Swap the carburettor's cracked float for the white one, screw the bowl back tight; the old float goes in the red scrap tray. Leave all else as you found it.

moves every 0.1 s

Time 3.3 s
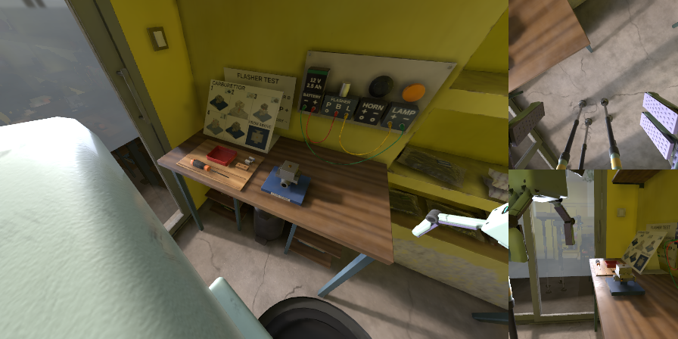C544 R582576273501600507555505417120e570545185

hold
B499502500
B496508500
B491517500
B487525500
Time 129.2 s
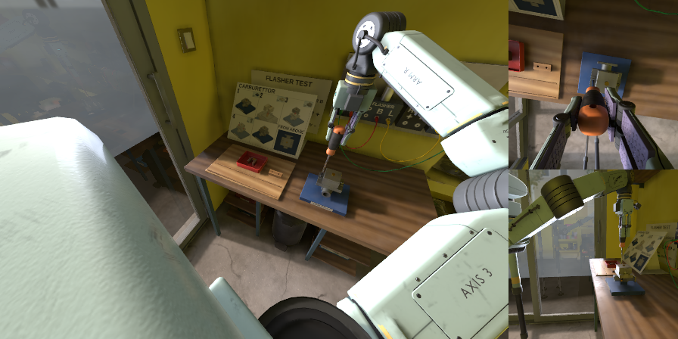C544 R563572363500600501598500479031e585545282

R498500500500438500500e500501501
R499500500500439500500e500499497
R499500500500439500500
R499499499500439500500e500499499
R499500499500438500500e500498499
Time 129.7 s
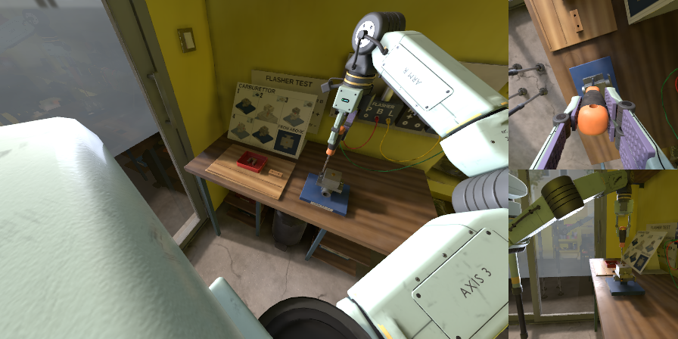C544 R562572363499600501562500579031e585545282

R500500499500438500500e499497499
R500500499500438500500e499498500
R500499499500439500500
R500499499500438500500e500502502
R500500499500438500500e499496498
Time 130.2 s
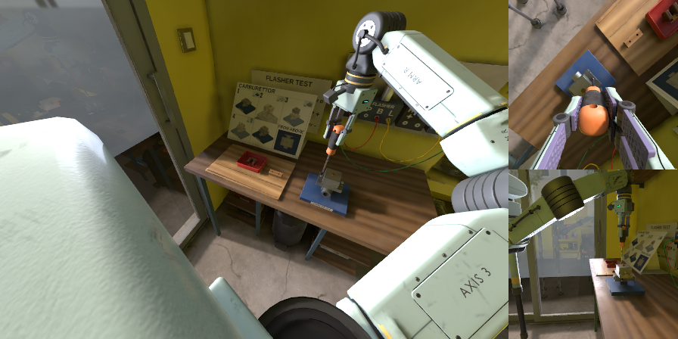C544 R562572363499600500456500590031e585545282

R500501499500439500500e499496498
R500504499500451500500
R501507500500468500500
R500506500500504500500
R499503500500540500500
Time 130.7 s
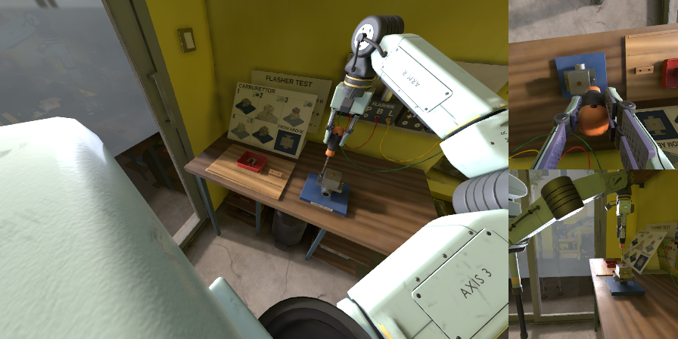C544 R562573363499600500422500563031e585546282

R500504501500558500500
R500504502500563500500
R500504502500564500500
R500504502500564500500e498491495
R501504501500563500500
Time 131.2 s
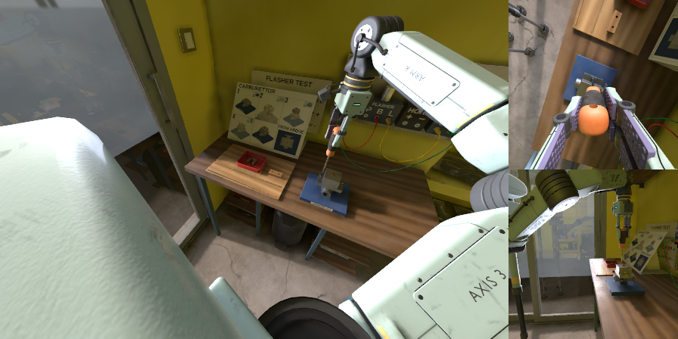C544 R562573363499600500522500598031e584540279

R501504501500563500500
R501504501500563500500e497491495
R501504501500564500500e500501500
R501504501500564501500e500500500
R502504501500562501500e502503501
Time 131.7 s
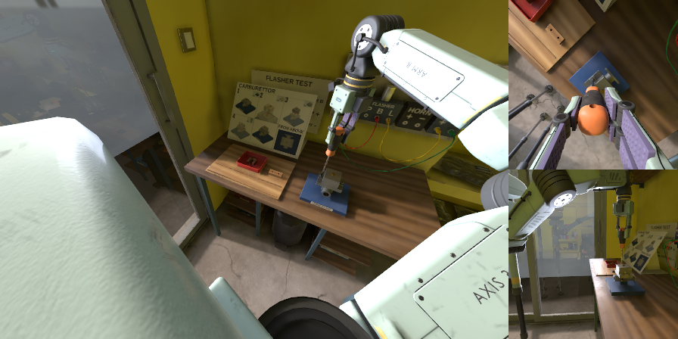C544 R563573363500600501597500524031e582536278

R501504500500564501500e501500500
R501503500499564500500e502505500
R501504500500563500500
R501504500500564501500e500500501
R501504499500563501500e501501500
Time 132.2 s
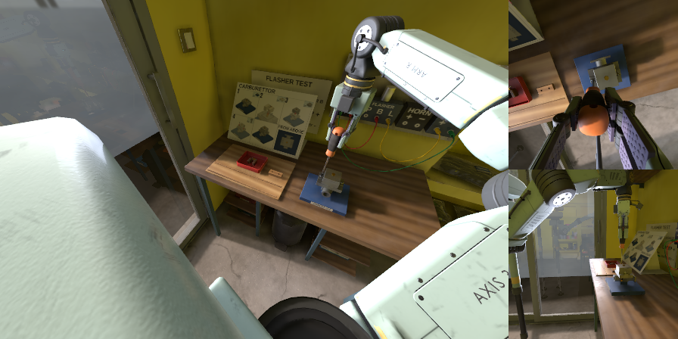C544 R563573363501600501563500423031e582536278

R500504499500564500500e502503501
R500504499500564500500e501501500
R500504500500563501500e501503501
R500504500500564501500e500501500
R499503500500557500500e498496498
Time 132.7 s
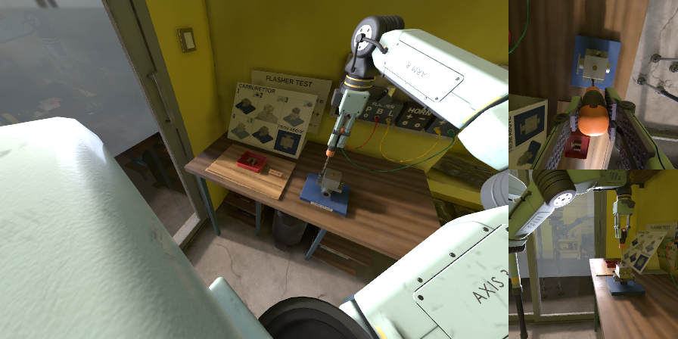C544 R563573363501600499458500409031e582536278

R500499500500525500500
R500496501500494500500
R500495500500486500500
R500497500
hold
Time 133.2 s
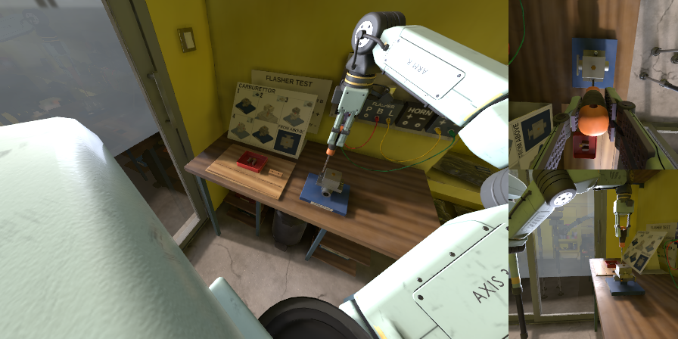C544 R563572363501600499457500410031e582535278

hold
R500500500500475500500
R500500501500450500500
R500500501500439500500
R500500501500438500500
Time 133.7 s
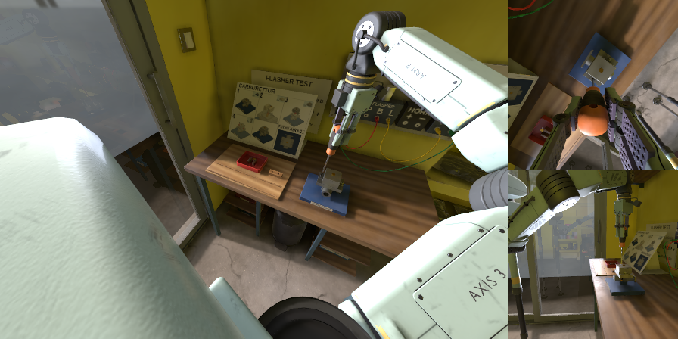C544 R563572363501600500523500403031e583539279

R499500501500439500500
R499500501500438500500
R499500501500439500500
R499500501500438500500e501503502
R499500501500439500500
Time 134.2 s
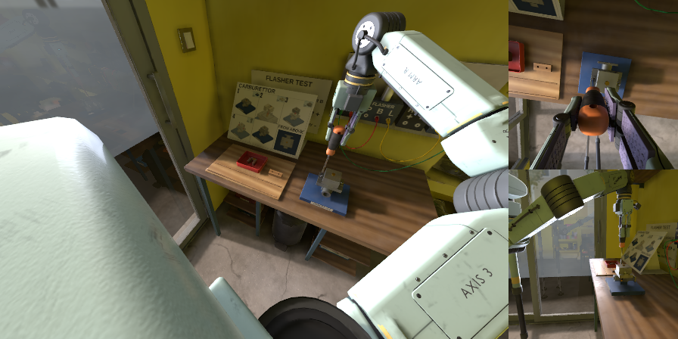C544 R563572363500600501598500479031e585545282

R499500500500437500500e500500500
R499500500500438500500e500500499
R499500499500438500500e500499499
R499499499501439500500e500498498
R499500499501438500500
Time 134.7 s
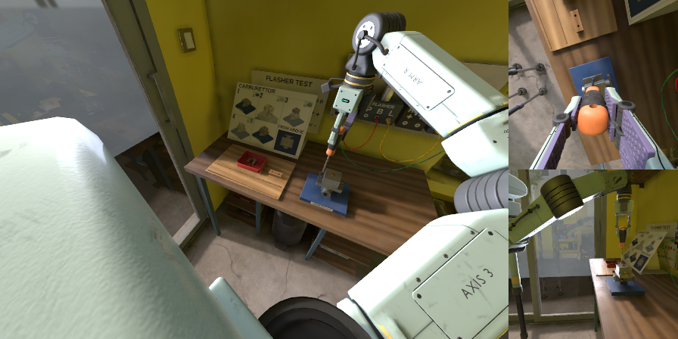C544 R562572363499600501561500579031e585545282

R500500499500438500500e499499500
R499500499500438500500e499498500
R500499499500438499500
R500499498500438499500e500499500
R500500499500438500500
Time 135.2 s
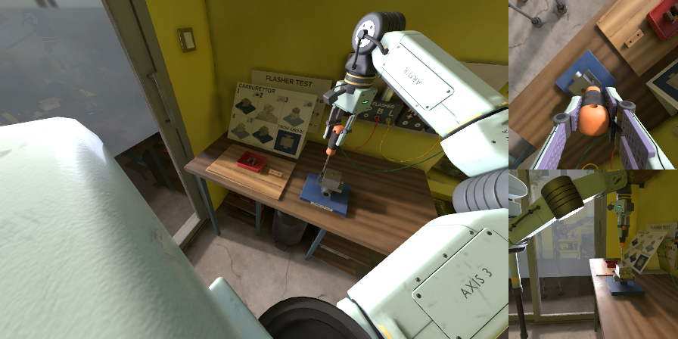C544 R562572362499600500456500590031e585545282

R501501499500440500500e499495497
R501505499500450500500
R501507499500468500500
R499505500500504500500e501499498
R499503501499540500500e497488495
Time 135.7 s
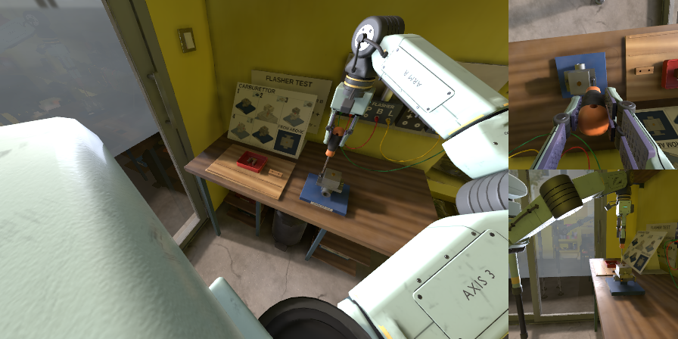C544 R562573362499600500421500562031e585545281

R499503502499559500500
R500503502500564500500e498492496
R500503501500563500500
R500503501500563500500
R500503501500563500500
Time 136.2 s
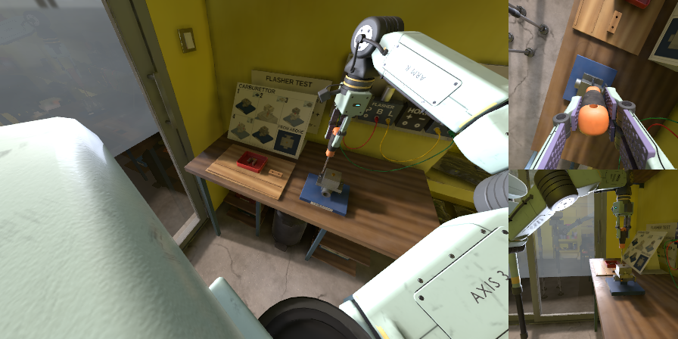C544 R562573363499600501522499598031e583539279

R501504501500563500500e497493497
R501504501499563500500e499498499
R501504501499563501500e500501501
R501504501499564500500e500500500
R501504500499564500500e501503501
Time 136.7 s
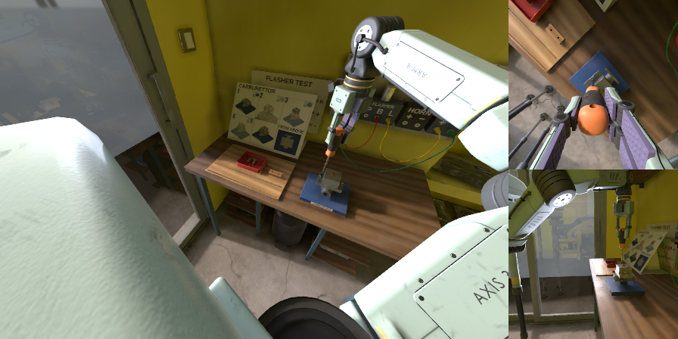C544 R563573364500600501597500524031e582536278

R501504500499564500500e501502499
R501504500500564501500e501502500
R501504500500564501500e500500500
R501504500499563501500e501502501
R501504499499563501500e501501500
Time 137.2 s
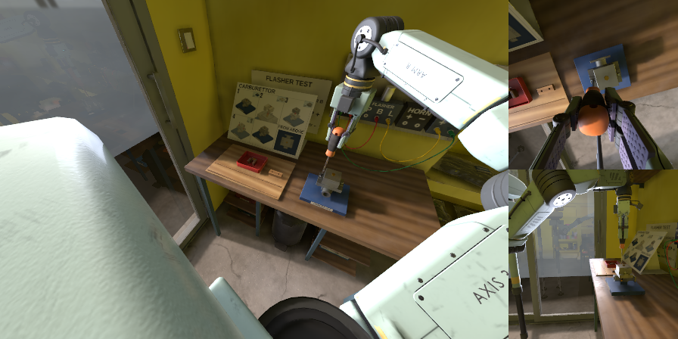C544 R563574363501600501564500423031e582536278

R500504499500563501500e500499499
R500504499500565500500e500501499
R499503499500564500500e501502501
R500503500500563501500e501502501
R500503500500558501500e502503501
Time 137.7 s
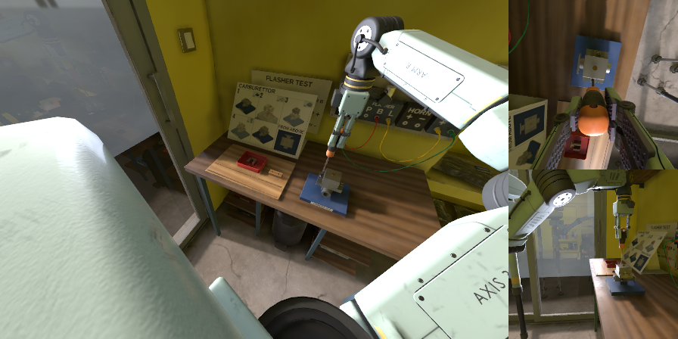C544 R563573363501600500458500409031e582536278

R500499500500526501500
R500496501500489500500
R500495501500461500500
R500497501500446500500
R500499501500441500500
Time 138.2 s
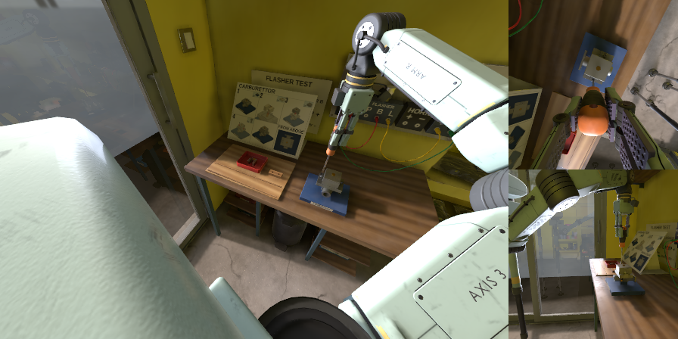C544 R563572363501600500501500400031e583539279

R500500501500439500500
R499500501500438500500
R499500501500438500500
R499500501500438499500
R499500501501439500500e500500499
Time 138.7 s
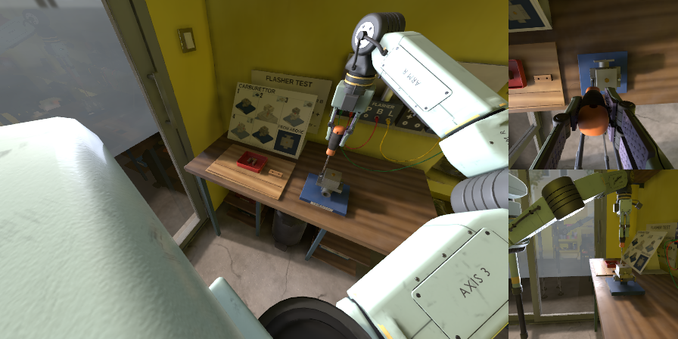C544 R563572363501600501590500457031e585546282

R499500500500438500500
R499500500500438500500e500501500
R499500500500437500500e500499499
R499500500500439500500e499495498
R499499499500438500500
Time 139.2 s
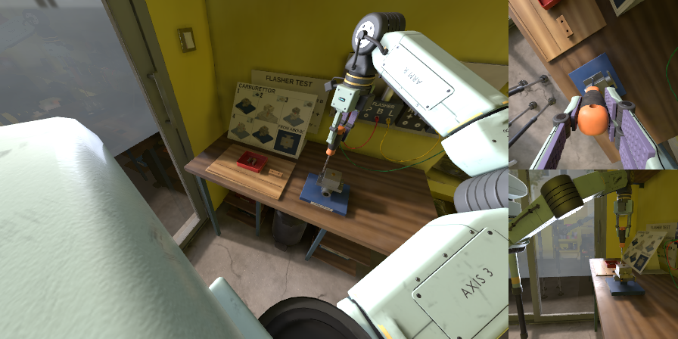C544 R562572363499600501578500563031e585545282

R499500499500437500500e500499499
R499500499500439500500
R500499499500438500500e500501500
R500500499500439500500e500498498
R501500499500439500500
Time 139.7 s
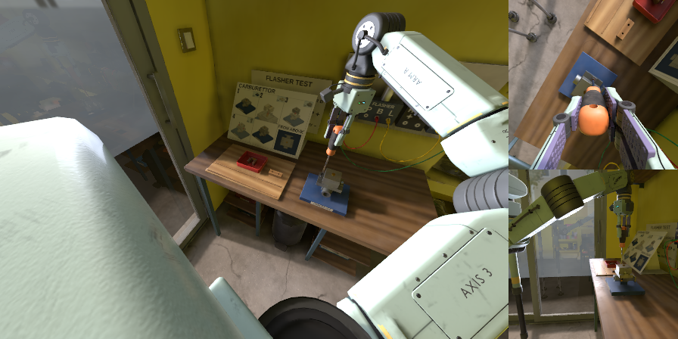C544 R562572363499600500478500597031e585545282

R500500498500438500500e500498498
R500500499500441500500e499498498
R500500499500464500500
R500499500500486500500
hold
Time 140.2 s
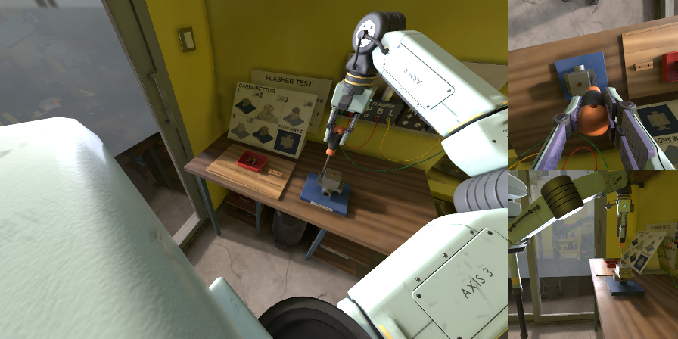C544 R562572362499600499422500562031e585545282

hold
R500504500500487500500
R500508500500480500500e502500496
R500507500500506500500e499488492
R500503500500541500500e497483490
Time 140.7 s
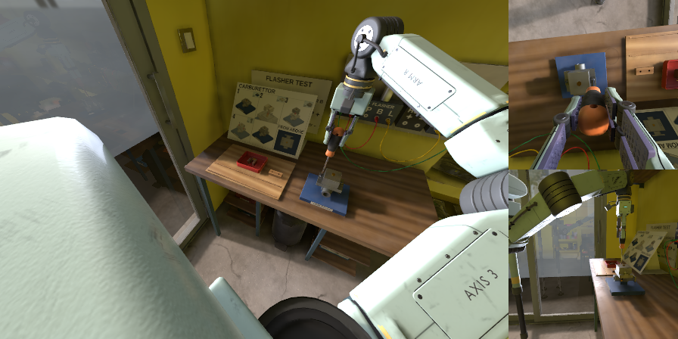C544 R562574362499600500421500562031e585544281

R499503501500560500500e497490495
R499503502499563500500
R500503502500563500500
R500503501500563500500
R501503501500562500500e498493496
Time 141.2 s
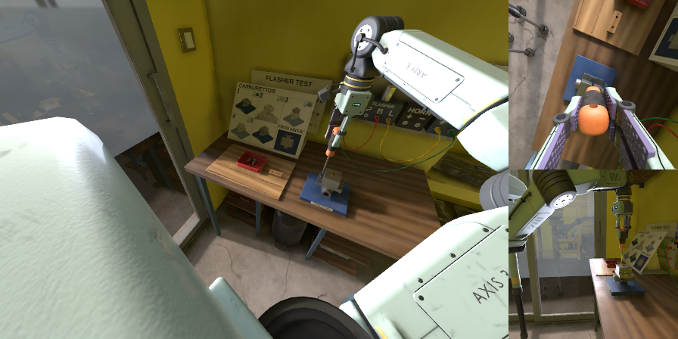C544 R562573363499600501521499598031e582536278

R501503501500562500500e502502500
R501503501500564500500
R501503501500563500500e501502501
R501503501500564501500
R502503501499563501500e501504502
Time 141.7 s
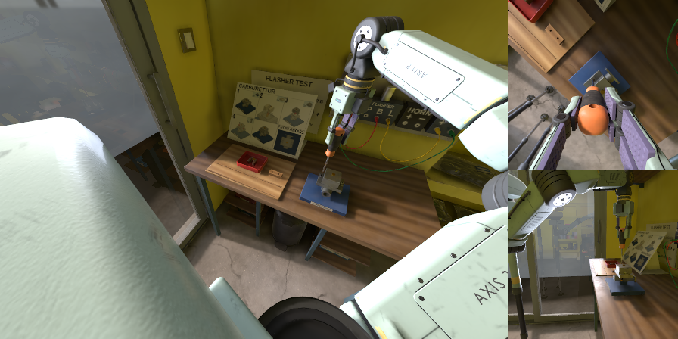C544 R563573363500600501597500523031e582536278

R501503500499563501500e501502501
R501503500499563500500e502505500
R500503499500562500500
R501503499500562501500e501501500
R500503500500563501500e500500500
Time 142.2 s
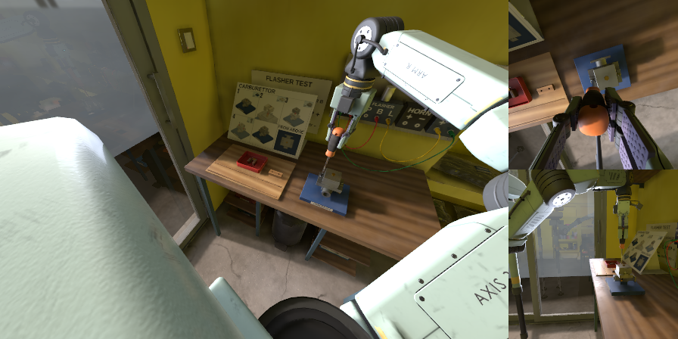C544 R563574363501600501563500422031e582536277

R500503500499564501500e501504502
R500503500500563501500e500500500
R500503499500563501500e502504500
R500503499500562500500e501501499
R499503500500557500500
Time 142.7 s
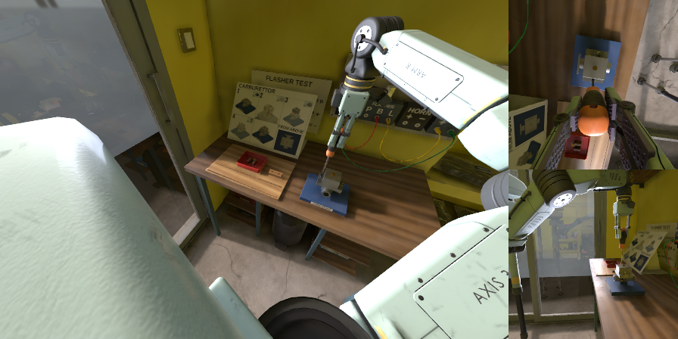C544 R563574363501600500458500409031e582536278

R499499500500525500500
R500496501500489500500
R501495501500461500500
R500497501500446500500
R500499501500440500500
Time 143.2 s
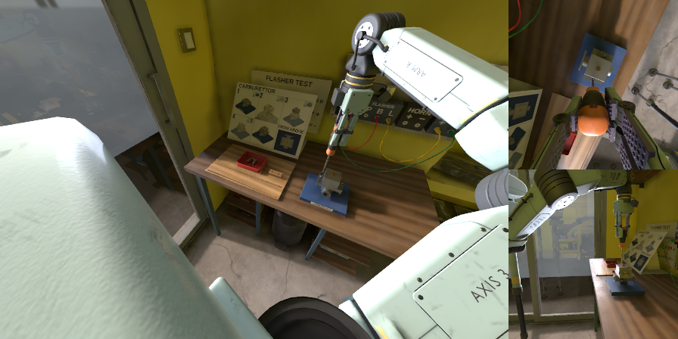C544 R563572363501600500501500400031e583537279

R500500501500437500500
R500500501500437500500e503510504
R499500501500438500500
R499500501500439500500
R499500501500438500500
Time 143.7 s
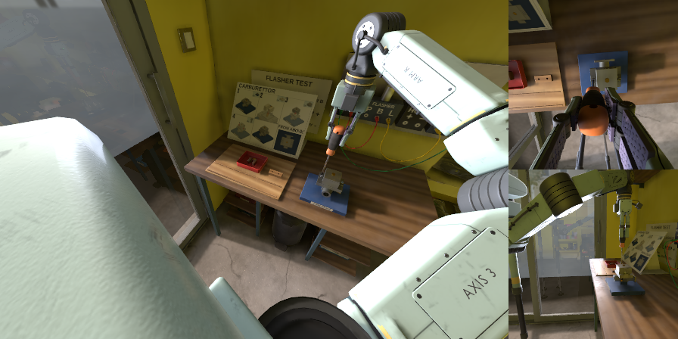C544 R563572363500600501591500458031e584543281

R499500500500437500500e501503501
R499500500501439500500
R499499500501439500500e501501499
R499500500500439500500e499498499
R499500499500439499500
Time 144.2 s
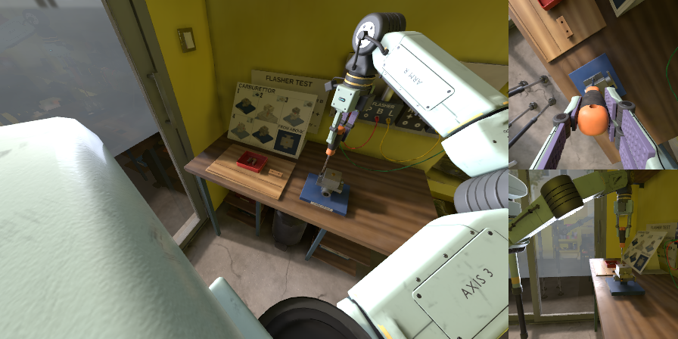C544 R562572363499600501578500563031e585545282

R499500499500437500500e500499499
R499500499500438500500
R500500499500438500500e500501501
R500500499500438500500e499498499
R500499499500439500500
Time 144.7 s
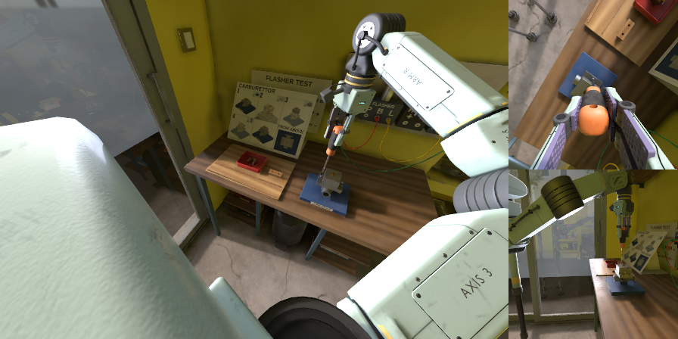C544 R562572363499600500477500597031e585545282

R500499498500439500500e499496498
R500501499500440500500
R501504499500450499500
R500507500501467500500e502500497
R500506500500504500500e498486491
